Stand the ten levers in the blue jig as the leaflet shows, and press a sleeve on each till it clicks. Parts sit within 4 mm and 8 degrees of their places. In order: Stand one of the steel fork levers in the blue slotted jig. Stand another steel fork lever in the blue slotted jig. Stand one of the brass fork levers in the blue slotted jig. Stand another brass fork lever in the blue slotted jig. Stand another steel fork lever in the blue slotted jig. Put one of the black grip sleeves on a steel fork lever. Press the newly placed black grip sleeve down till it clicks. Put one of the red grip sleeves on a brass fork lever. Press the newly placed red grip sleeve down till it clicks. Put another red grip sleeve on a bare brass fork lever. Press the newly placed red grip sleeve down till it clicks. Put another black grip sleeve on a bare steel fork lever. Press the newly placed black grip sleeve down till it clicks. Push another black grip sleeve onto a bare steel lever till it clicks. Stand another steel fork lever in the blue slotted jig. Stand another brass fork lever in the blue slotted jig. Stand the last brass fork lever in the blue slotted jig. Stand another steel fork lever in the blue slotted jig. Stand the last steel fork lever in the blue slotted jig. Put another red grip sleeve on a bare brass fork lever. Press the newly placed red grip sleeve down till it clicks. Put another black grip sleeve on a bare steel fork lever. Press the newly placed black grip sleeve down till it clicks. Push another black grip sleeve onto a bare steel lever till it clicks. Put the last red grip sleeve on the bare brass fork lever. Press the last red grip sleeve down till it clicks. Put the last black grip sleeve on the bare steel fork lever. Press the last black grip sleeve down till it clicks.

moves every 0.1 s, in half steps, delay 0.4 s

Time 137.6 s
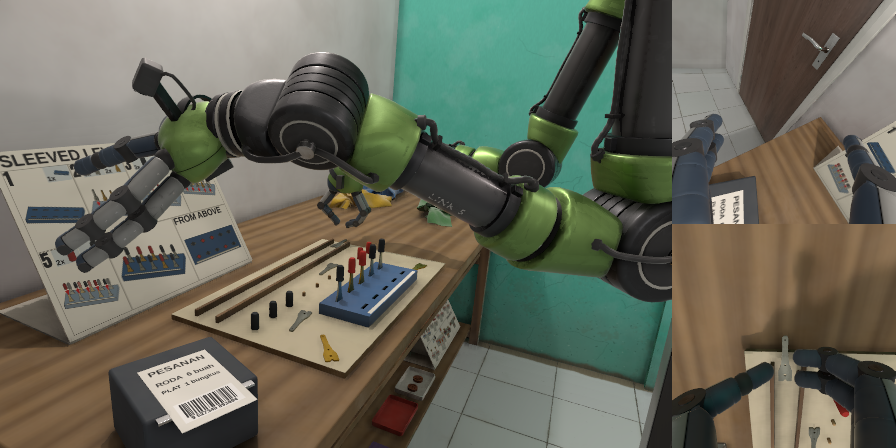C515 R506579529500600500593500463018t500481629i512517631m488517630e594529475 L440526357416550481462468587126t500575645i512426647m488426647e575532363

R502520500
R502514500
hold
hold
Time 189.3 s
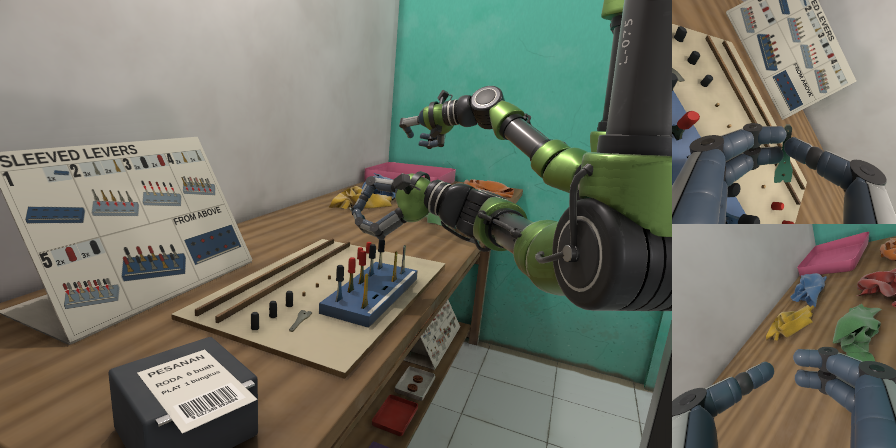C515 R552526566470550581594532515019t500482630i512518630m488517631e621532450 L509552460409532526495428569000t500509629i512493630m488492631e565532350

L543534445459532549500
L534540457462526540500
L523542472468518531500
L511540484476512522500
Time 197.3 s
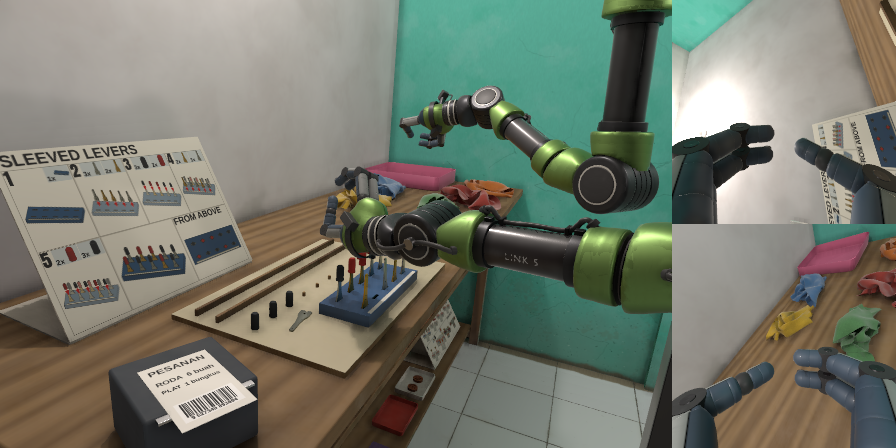C515 R552526566470550581594532515019t500482630i512518630m488517631e621532450 L499540447462470588445583505019t500519630i512482631m488483630e589526337

L477530459420522538500
L479530460420526536500
L481530460419530534500
L482532462419534532500
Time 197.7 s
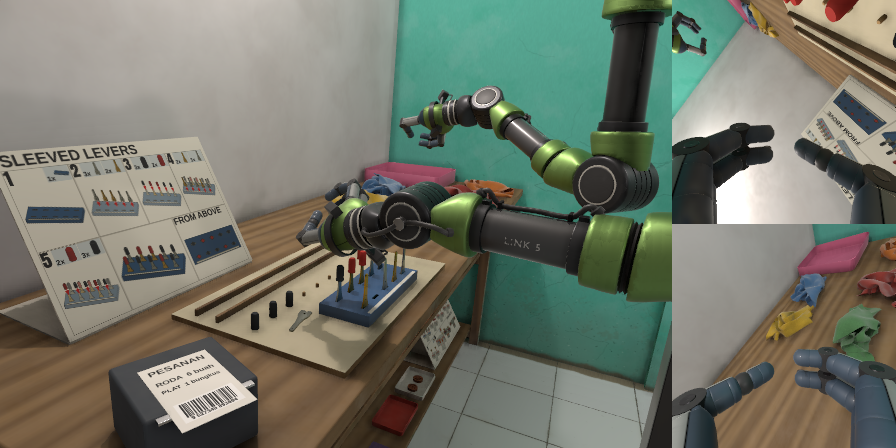C515 R553526566470550581594532515019t500482630i512518630m488517631e621532450 L494546441470503595425561475019t500519630i512482631m488483630e593526341

L482534462418536528500
L484536463418540526500
L486536463419542522500
L489540461418544518500
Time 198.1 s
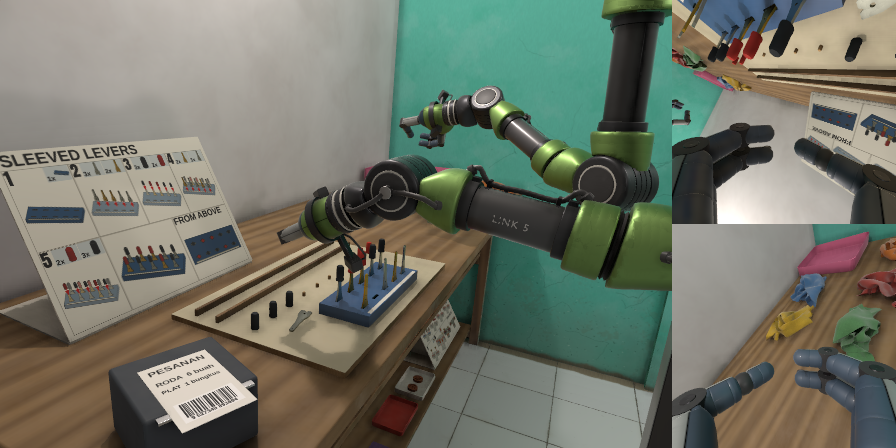C515 R552526566470550581594532515019t500482630i512518630m488517631e621532450 L490552434479540589410528466019t500519630i512482631m488483630e591527345

L489544461418546514500
L489548461419548510500
L488550463426546505500
L490550468433542500500
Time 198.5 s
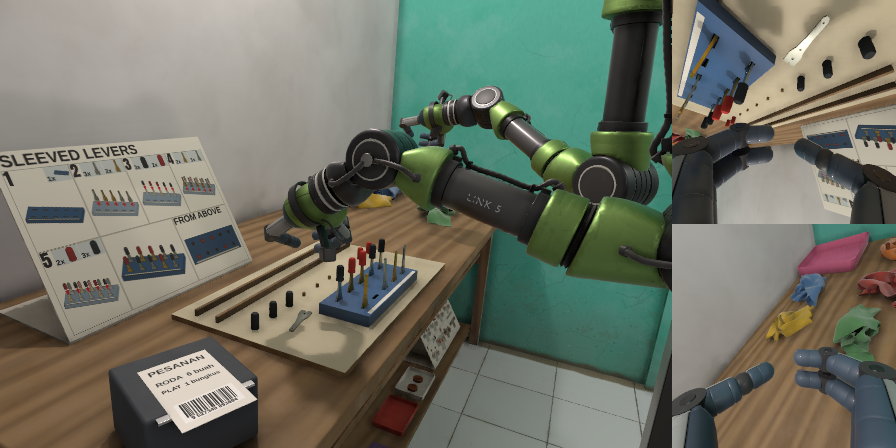C515 R552526566470550581594532515019t500482630i512518630m488517631e621532450 L488559428487574565402500481019t500519630i512482631m488483630e584530349

L494546475446534496500
L497540483458526494500
L499532492474516495500
L501528496487508496500
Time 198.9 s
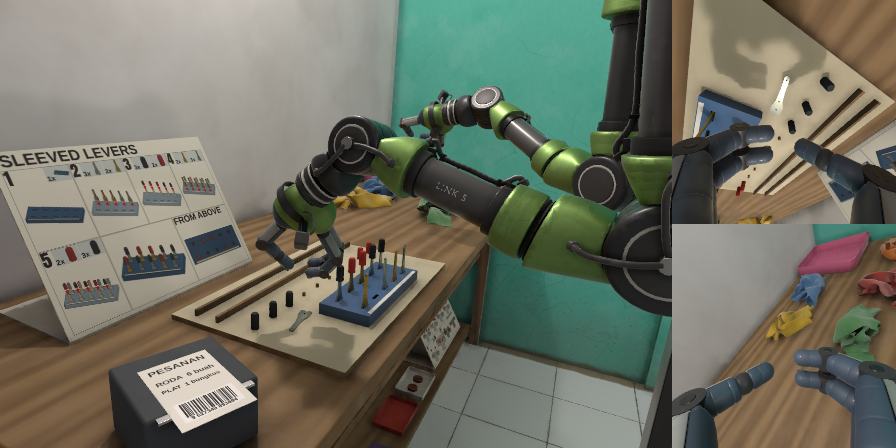C515 R552526566470550581594532515019t500482630i512518630m488517631e621532450 L486568421494596528401491510019t500519630i512482631m488483630e576532354

hold
L500508498
hold
hold
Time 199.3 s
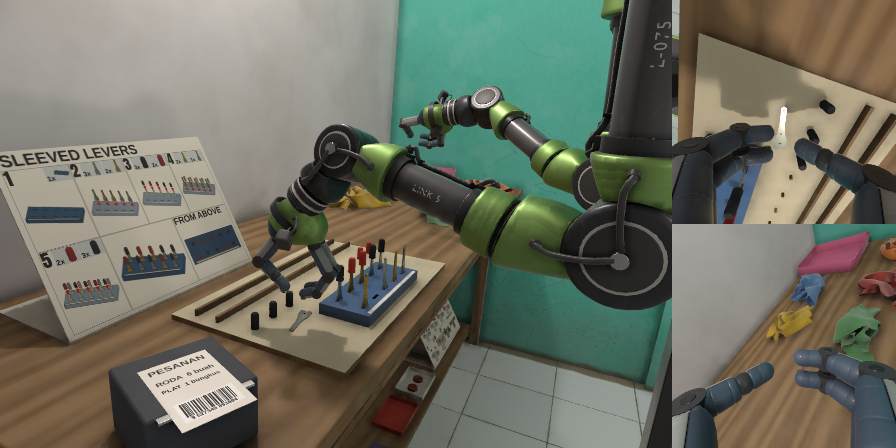C515 R552526566470550581594532515019t500482630i512518630m488517631e621532450 L485575417499600503404498528019t500519630i512482631m488483630e570533358

hold
L502518498
L502536498
L502546498
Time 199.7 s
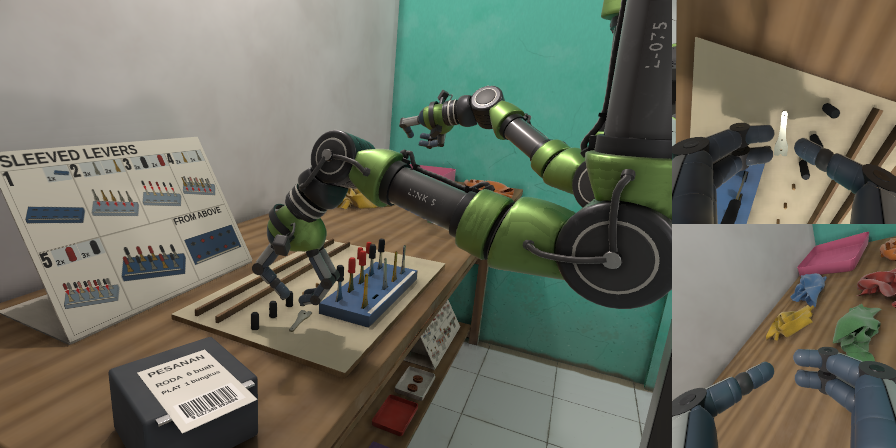C515 R552526566470550581594532515019t500482630i512518630m488517631e621532450 L485577417500600500404500529019t500519630i512482631m488483630e569533359

L502546500500500500500
L502538500
L502532498
L500520498
L500514498
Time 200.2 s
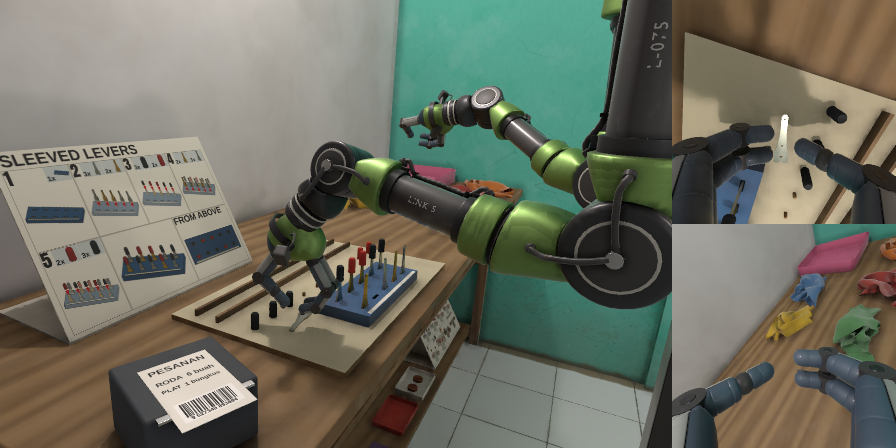C515 R552526566470550581594532515019t500482630i512518630m488517631e621532450 L485582417500600500404500529019t500519630i512482631m488483630e569533358

hold
hold
hold
Lt500496500i500504500m500504500
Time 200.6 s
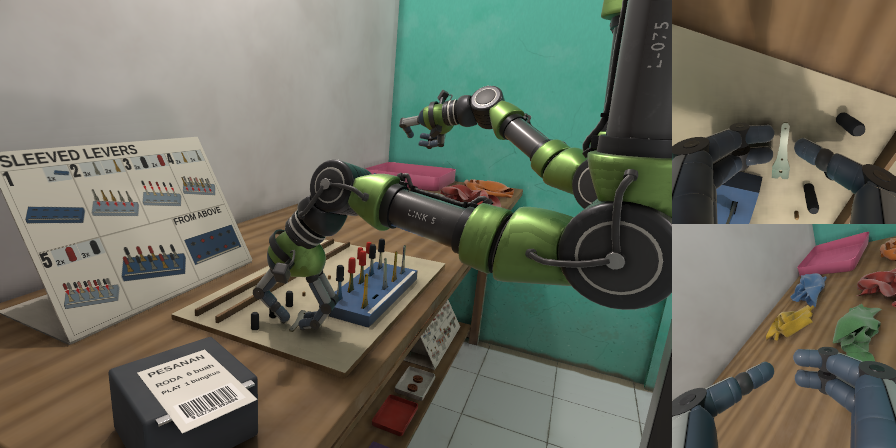C515 R552526566470550581594532515019t500482630i512518630m488517631e621532450 L485588417500600500404500529019t500519630i512482631m488483630e569533358

Li500505500m500505500
Lt500495500i500505500
Lt500495500i500505500m500505500
Lt500495500i500505499m500505500
Lt500496500i500505499m500505500
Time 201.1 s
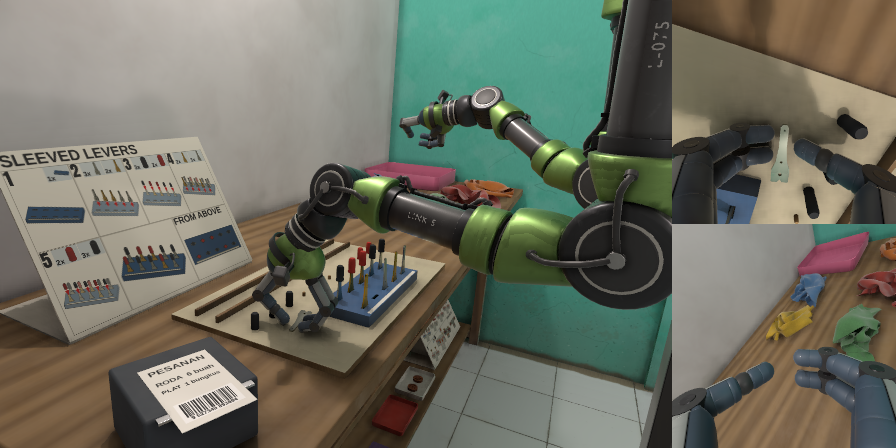C515 R552526566470550581594532515019t500482630i512518630m488517631e621532450 L485588417500600500404500529018t500518629i512483631m488483630e569533358

Lt500496500i500505500m500505500
Lt500496500i500505500m500505500
Lt500496501m500499500
Lt500500499i500501499m500501499
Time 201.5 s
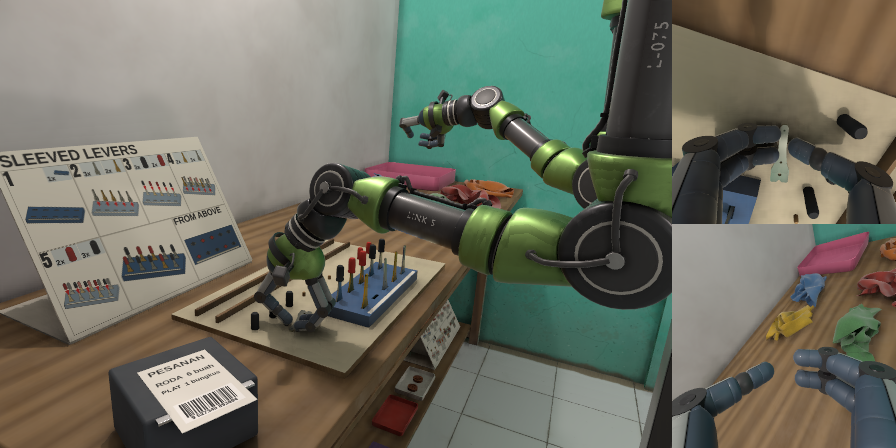C515 R552526566470550581594532515019t500482630i512518630m488517631e621532450 L485588417500600500404500529006t500512629i512489631m488489631e569533358

Lt500498498i500503498m500503498
Lt500496497i500504497m500505497
hold
L502494498
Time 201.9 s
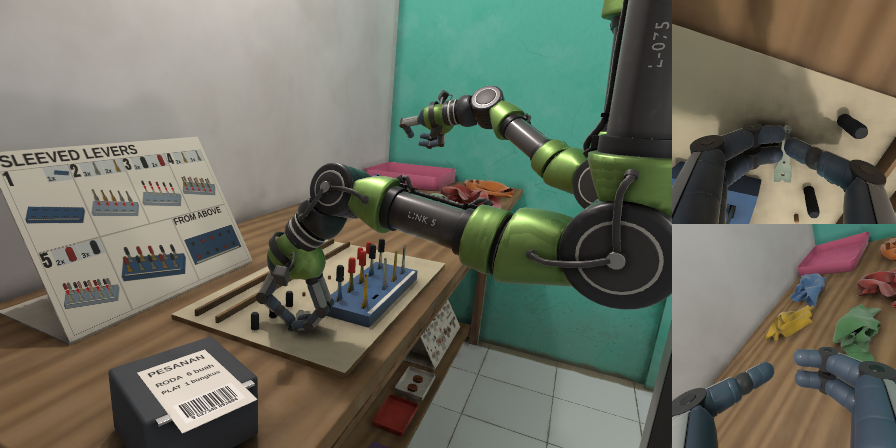C515 R553526566470550581594532515019t500482630i512518630m488517631e621532450 L485588417500600500404500529000t500509630i512493632m488492632e569533358

L502488498
L500478500i500504497
L500470500
L500464500
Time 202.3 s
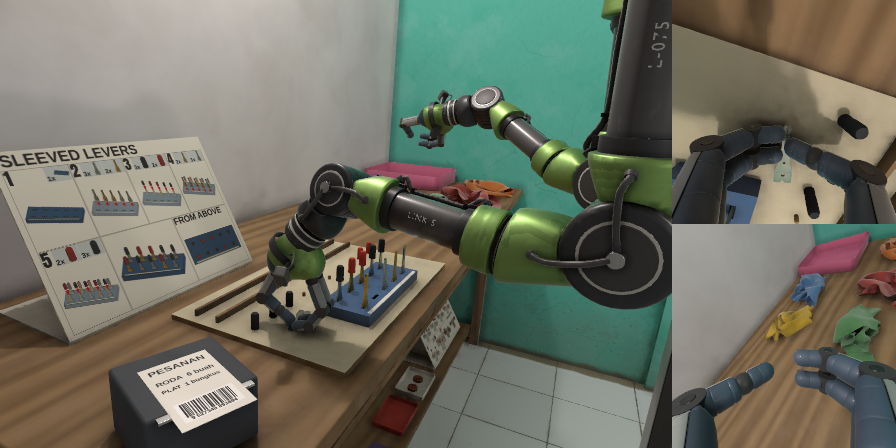C515 R552526566470550581594532515019t500482630i512518630m488517631e621532450 L485588417500600500404500529000t500509629i512493631m488492631e569533358

L502462498
L500462498
L500468498
L500478498t500494496i500503499m500504499
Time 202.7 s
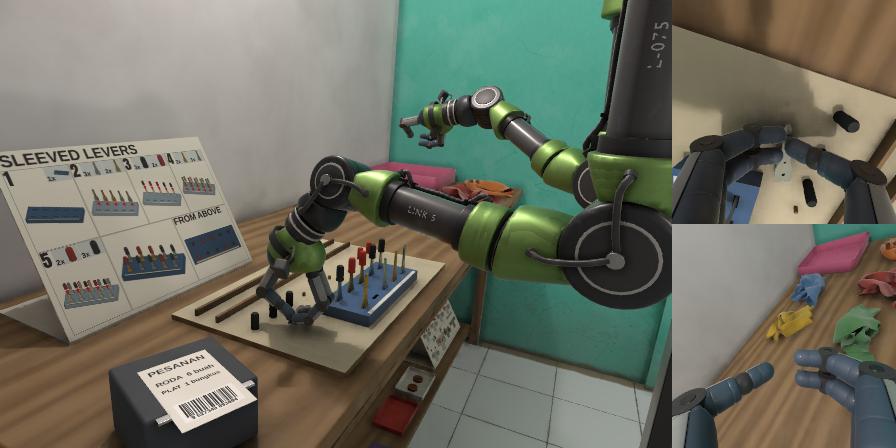C515 R552526566470550581594532515019t500482630i512518630m488517631e621532450 L485585417500600500404500529000t500509629i512493630m488493630e569533358

hold
hold
hold
hold
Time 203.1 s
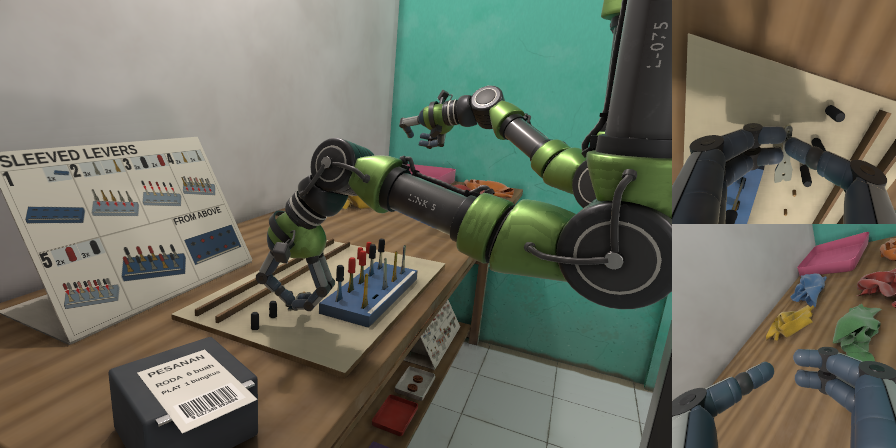C515 R552526566470550581594532515019t500482630i512518630m488517631e621532450 L485579417500600500404500529000t500509629i512493630m488493630e569533358

L502488500506496501500
L502476500513488504500
L504464503527478507500
L505458505537470507500
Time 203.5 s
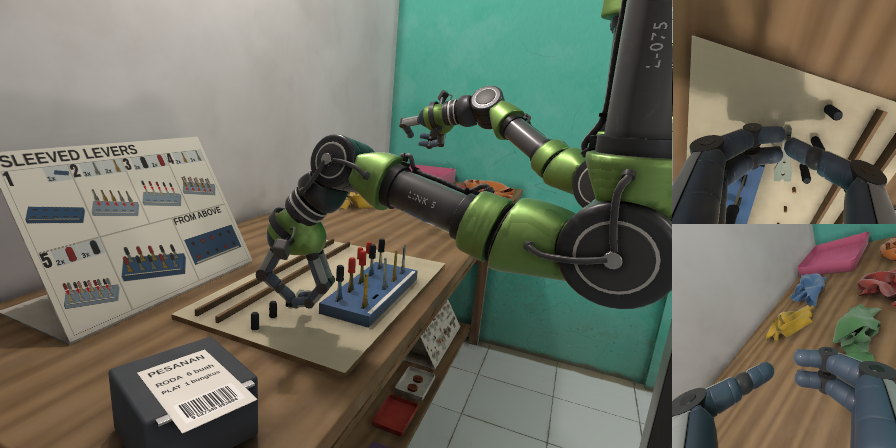C515 R552526566470550581594532515019t500482630i512518630m488517631e621532450 L485579417500600500404500529000t500509629i512493631m488492631e569533358

L508456514550460505500
L511456520560454503500
L512458524565452500500
L510460524567452498500
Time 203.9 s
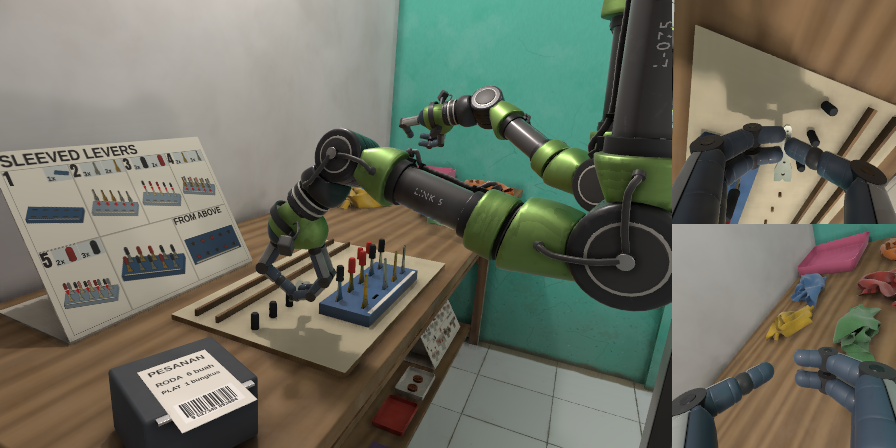C515 R552526566470550581594532515019t500482630i512518630m488517631e621532450 L485575418497600509402495521000t500509629i512493631m488492631e571533357

L510464524570454494500
L512466523570456492500
L512468523571458490500
L514470523572458487500
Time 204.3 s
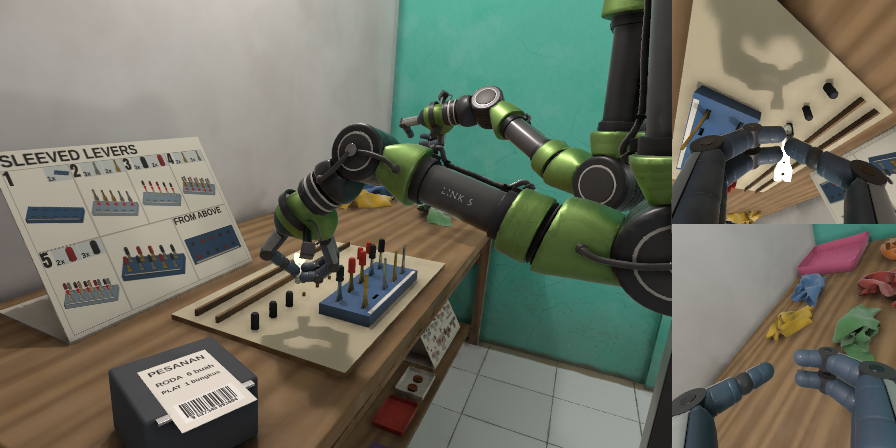C515 R552526566470550581594532515019t500482630i512518630m488517631e621532450 L486568422490591540401492493000t500509629i512493631m488492631e578531352

L514472523572462485500
L515474521570464482500
L513474521571466480500
L515474521571468478500
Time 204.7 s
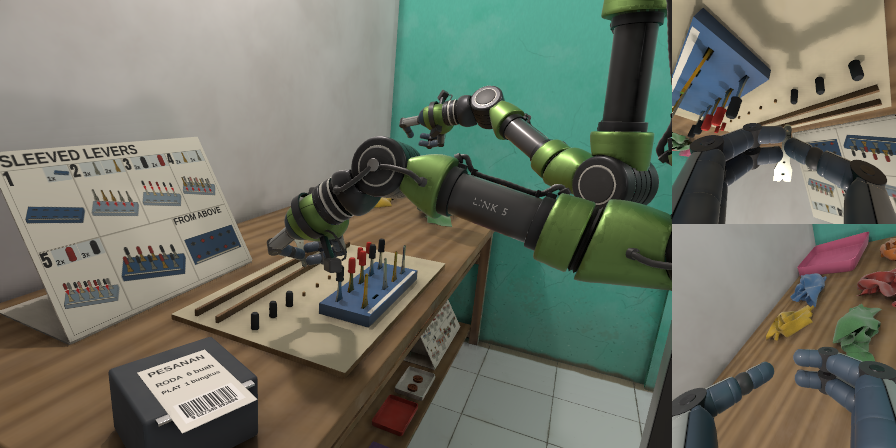C515 R552526566470550581594532515019t500482630i512518630m488517631e621532450 L488562427480570569406505467000t500509629i512493631m488492631e587529347

L515474521571472476500
L517476519572476474500
L517476519574478473500
L519476520574482471500
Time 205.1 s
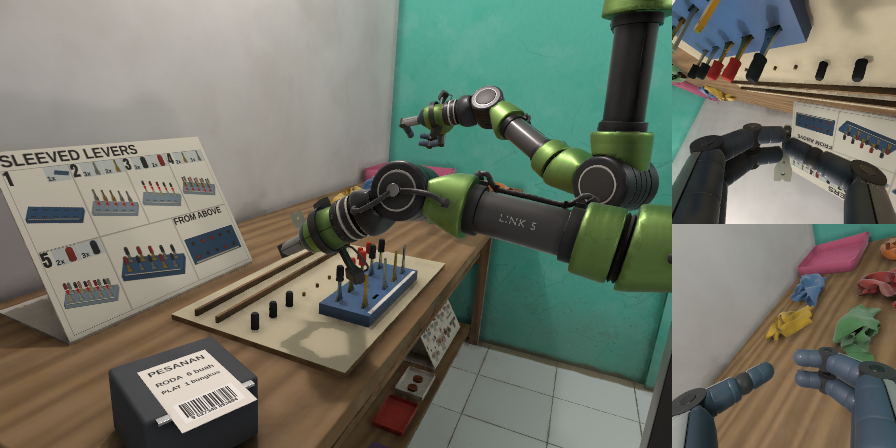C515 R552526566470550581594532515019t500482630i512518630m488517631e621532450 L489557431469541586416530455000t500509629i512493631m488492632e593527343

L521476518573484468500
L523476516573488466500
L524478514572490464500
L526476513572494462500
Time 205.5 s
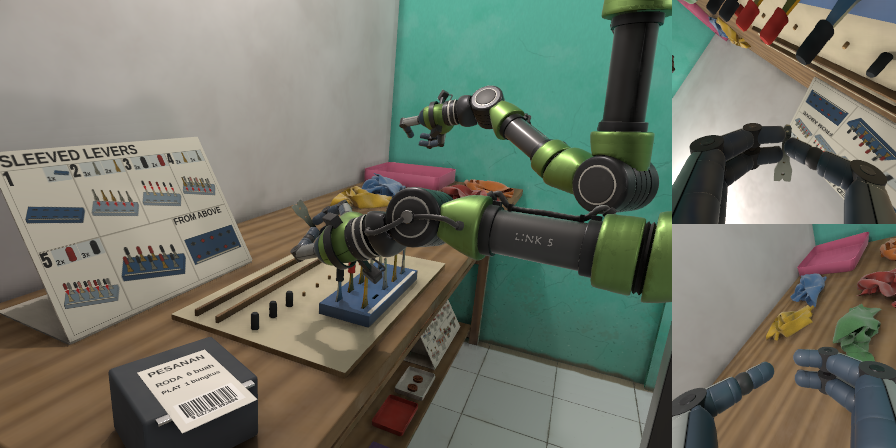C515 R552526566470550581594532515019t500482630i512518630m488517631e621532450 L492552435460509591428559463000t500509629i512493631m488492632e595525340

L528478511570496460500
L531478508570498460500
L532482504569502458500
L535486500565504455500
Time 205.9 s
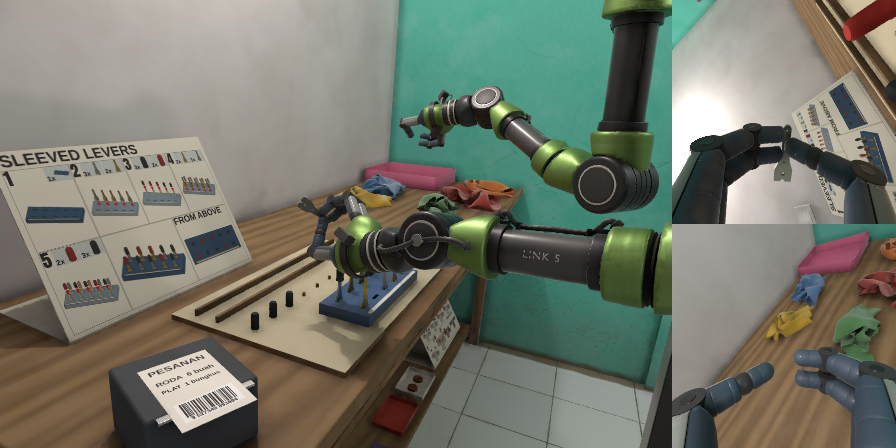C515 R552526566470550581594532515019t500482630i512518630m488517631e621532450 L495548437452481586444582488000t500509629i512493631m488492632e594524336

L535494498561506454500
L537500497558508451500
L538510495556508449500
L536516492557510445500
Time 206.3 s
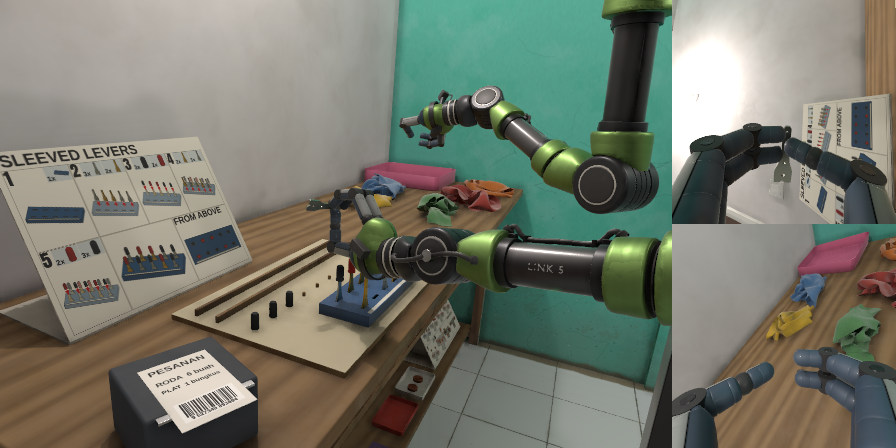C515 R552526566470550581594532515019t500482630i512518630m488517631e621532450 L499544438444461573465591522000t500509629i512493631m488492632e592524332

L534522492555512443500
L534526494555514441500
L533528496554516439500
L531532496552516436500t500495497m500505497
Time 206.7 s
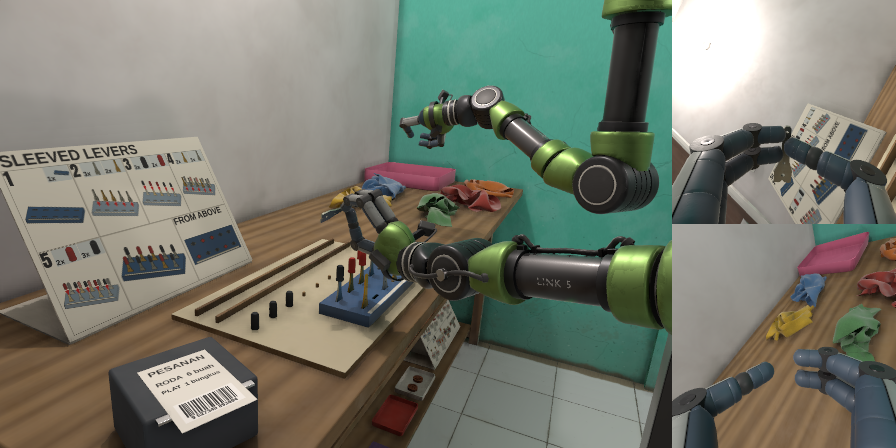C515 R553526566470550581594532515019t500482630i512518630m488517631e621532450 L505544437434455561492584553000t500509629i512493631m488492632e589523328

L532532494551516434500
L532534494549516434500
L530538493545518433500
L528542493543516433500
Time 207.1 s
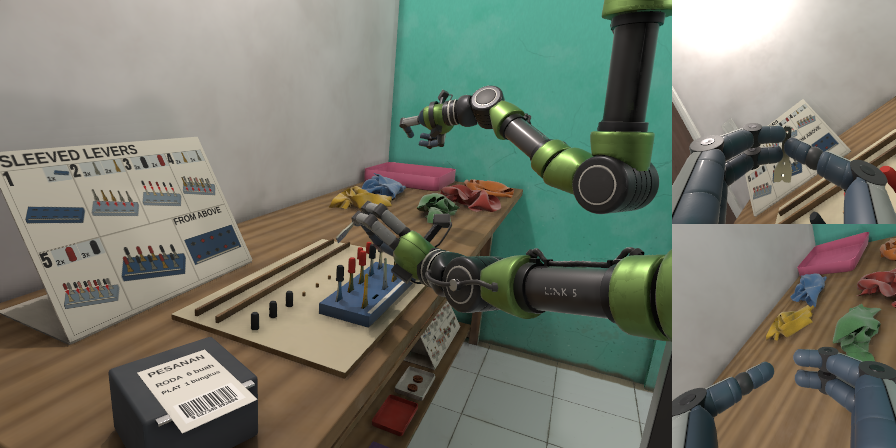C515 R552526566470550581594532515019t500482630i512518630m488517631e621532450 L510548436424462553522561576000t500509629i512493631m488492632e585523324

L523544494538514436500
L519544495535512443500
L513540498527510454500
L506536501521506463500
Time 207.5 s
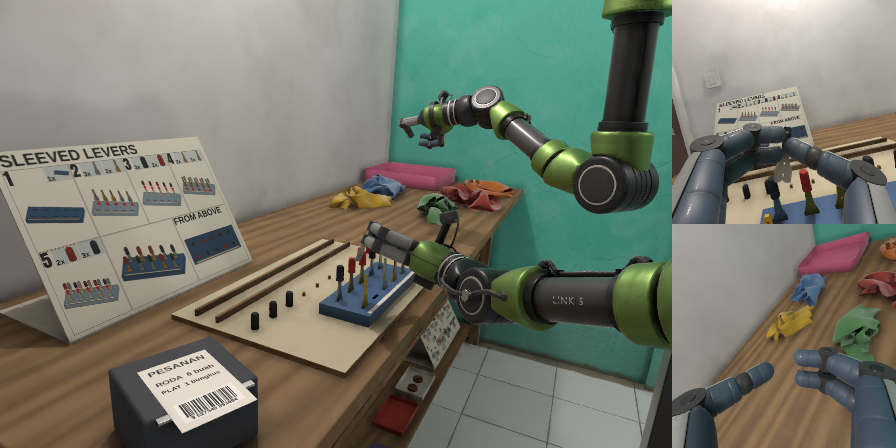C515 R552526566470550581594532515019t500482630i512518630m488517631e621532450 L514554435417479552547525585000t500509629i512493631m488492631e582522321

L500530502513502476500
L498526502504500487500
L498518500501500494500
hold
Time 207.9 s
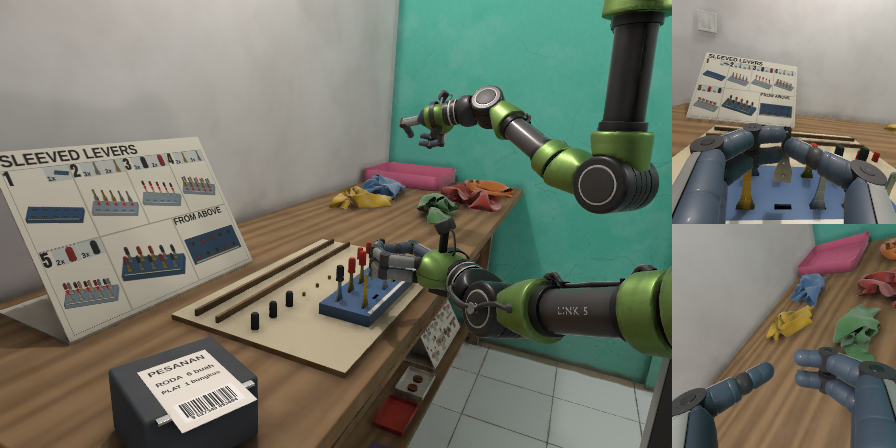C515 R552526566470550581594532515019t500482630i512518630m488517631e621532450 L517562434417495555555493583000t500509629i512493631m488492631e581521320

L500502500
hold
hold
hold
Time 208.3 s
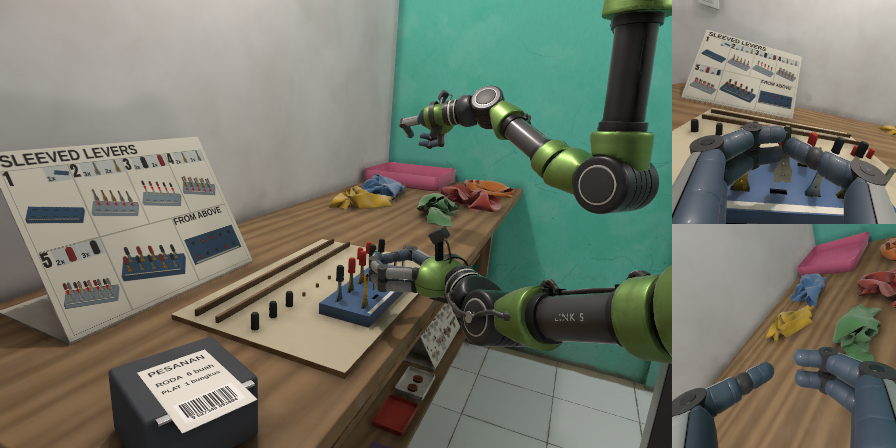C515 R552526566470550581594532515019t500482630i512518630m488517631e621532450 L517566435417500555555485582000t500509629i512493631m488492631e581522322

hold
L502500500
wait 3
L502504500500496500500
L504510499500492500500
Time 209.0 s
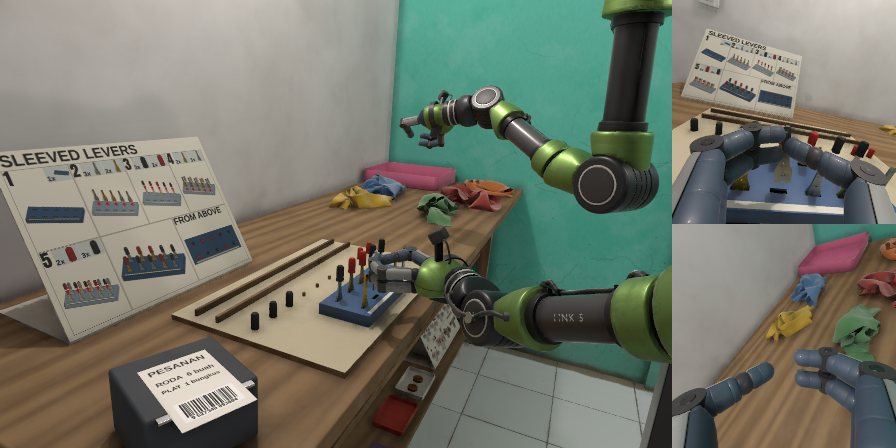C515 R552526566470550581594532515019t500482630i512518630m488517631e621532450 L517566435417500555555485582000t500509629i512493631m488492631e581522322

L504516499500492500500
L502516498498494500500
L500514500
L498510500
